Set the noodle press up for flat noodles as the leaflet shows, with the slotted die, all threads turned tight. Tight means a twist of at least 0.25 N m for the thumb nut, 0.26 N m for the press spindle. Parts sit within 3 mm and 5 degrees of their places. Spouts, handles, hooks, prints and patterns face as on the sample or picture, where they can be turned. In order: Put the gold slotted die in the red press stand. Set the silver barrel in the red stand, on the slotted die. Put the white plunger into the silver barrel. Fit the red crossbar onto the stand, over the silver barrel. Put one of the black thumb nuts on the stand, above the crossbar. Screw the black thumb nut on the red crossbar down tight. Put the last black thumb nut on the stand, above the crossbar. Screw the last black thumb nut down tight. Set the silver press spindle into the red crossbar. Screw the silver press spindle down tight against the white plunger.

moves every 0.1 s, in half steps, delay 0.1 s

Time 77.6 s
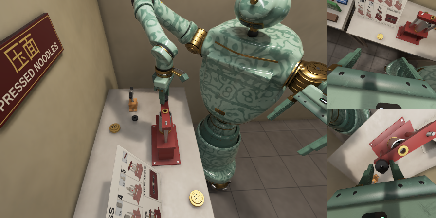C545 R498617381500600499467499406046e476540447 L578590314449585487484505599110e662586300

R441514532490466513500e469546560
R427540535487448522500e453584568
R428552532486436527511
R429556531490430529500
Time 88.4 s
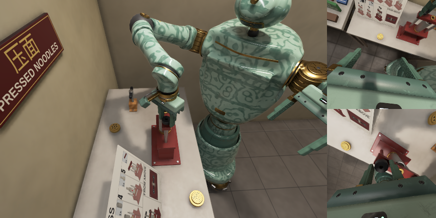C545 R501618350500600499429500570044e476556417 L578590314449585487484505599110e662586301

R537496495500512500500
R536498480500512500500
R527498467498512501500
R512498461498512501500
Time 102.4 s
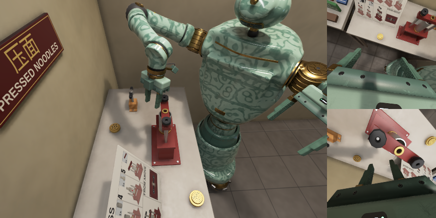C545 R484616373484597484575501434045e468555449 L579590314448585487484505599110e662586301

R446526588500474513500
R446526588505474509500
R445526590510474505500
R448528591513474500500
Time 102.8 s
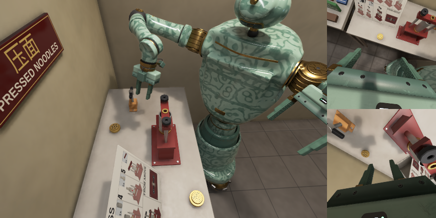C545 R472622392478595479586509450045e466568474 L578590314448585487484505599110e662586301

R450530592518474493500
R450528592521474490500
R451528591522474486500
R456530587523476483500
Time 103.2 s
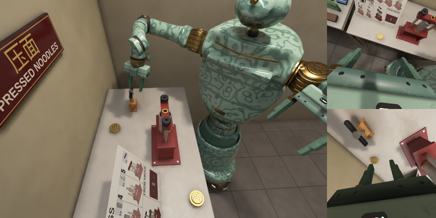C545 R461628412485598486595510469045e472579492 L579590314449585487484505599110e662586301

R458538580518480485500
R461544572515484487500
R474542550511490491500
R487536524506496498500
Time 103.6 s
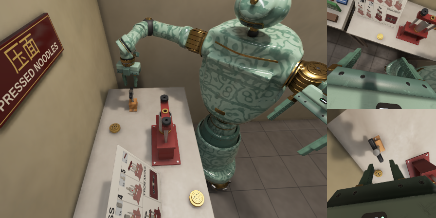C545 R452636429498600497599502485045e477584499 L579590314449585487484505599110e662586301

R495522510503498500500
R498510504
hold
hold
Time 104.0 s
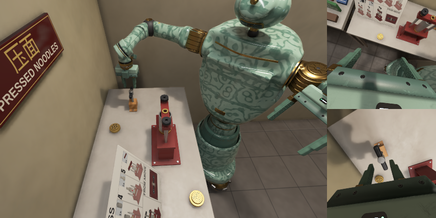C545 R450642433499600500599501488045e477585500 L579590314449585487484505599110e662586301

R500500500
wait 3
R500506503500514500500
R500514503500530500500
R500520503500540500500
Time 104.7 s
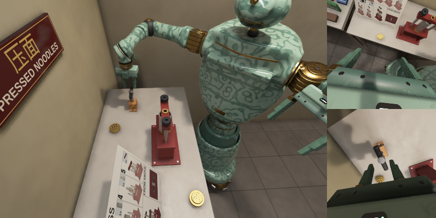C545 R450642433499600500599501484045e477585500 L579590314449585487484505599110e662586301

R500520500500544500500
R500522500500534500500
R500524500500520500500
R500526500498510501500
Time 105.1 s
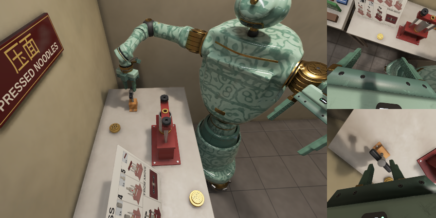C545 R450647433499600500590501456045e477586500 L579590314449585487484505599110e662586301

R501528502
R501528502
R501526502500498500471
R500514500
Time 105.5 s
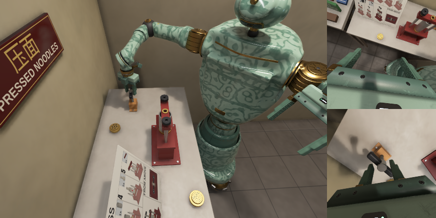C545 R450653433499600500588501452045e477586499 L579590314449585487484505599110e662586301

hold
hold
hold
hold
R500480500
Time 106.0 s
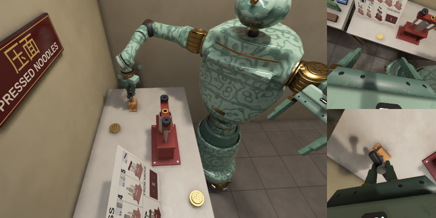C545 R450655433499600500588501453025e477586499 L579590314449585487484505599110e662586301

R500456500
R500440500
R500438500
R502434499
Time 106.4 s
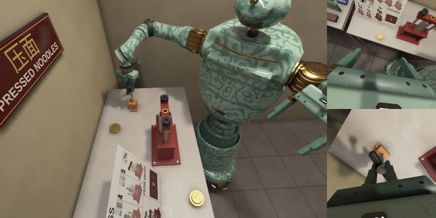C545 R450646433499600500588501453025e478586500 L578590314449585487484505599110e662586301

R505432493
R516428476495502504500
R529424454491500511500
R540428435486500517500
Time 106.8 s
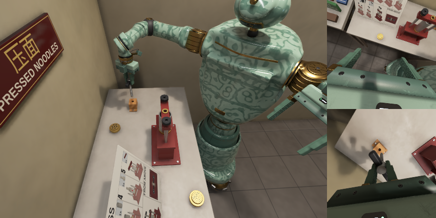C545 R452631429497600497588502452025e477584499 L578590314449585487484505599110e662586301

R546434424483500520500
R551440421483500520500
R552442419486500517500e476460447
R555444420489500512500e473448437
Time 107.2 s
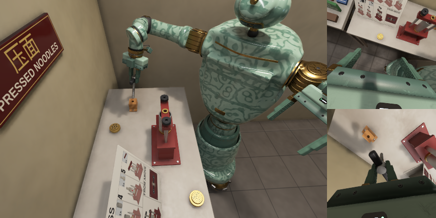C545 R462617413482597486587509452025e473579493 L578590314449585487484506599110e662586300

R556444421492500506500e477438426
R558446423
R558446423502498496500
R559444424506498492500
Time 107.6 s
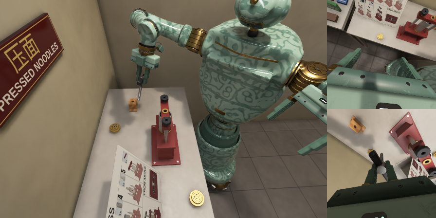C545 R474606395478596482587511451025e468567477 L578590314449585487484506599110e662586300

R560444426510500487500
R562446427513500481500
R562446427516500479500
R562452427516500481500
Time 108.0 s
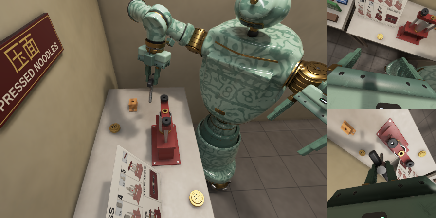C545 R487594379489599491588505452025e469552455 L578590314449585487484506599110e662586300

R557462431513500484500
R541484450507500489500
R522506471
R508512488
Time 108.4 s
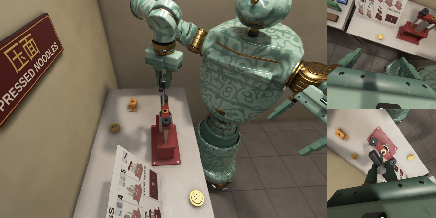C545 R498589366499600499588500452025e476543436 L579590314449585487484505599110e662586300

R505506496
R503500500502500499500
hold
R500498500500500500500
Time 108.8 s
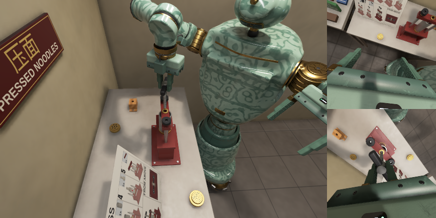C545 R499590365500600500588500452025e476544433 L579590314449585487484505599110e662586301

hold
hold
hold
hold
R503508503
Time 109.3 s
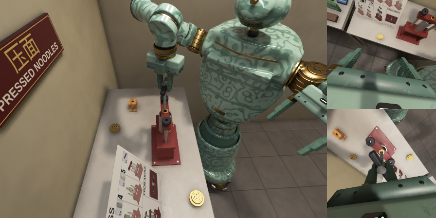C545 R499590365500600499588500452025e476544433 L579590314449585487484505599110e662586301

R504520505
R503520503
R501514502
R501512502
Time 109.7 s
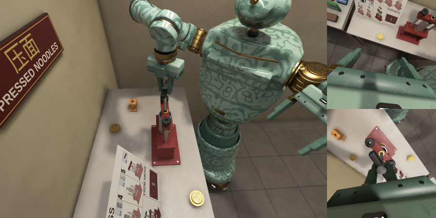C545 R499594365500600499588500452025e475546433 L578590314449585487484505599110e662586301

R501512502
R500512500
R500510500
R501504502
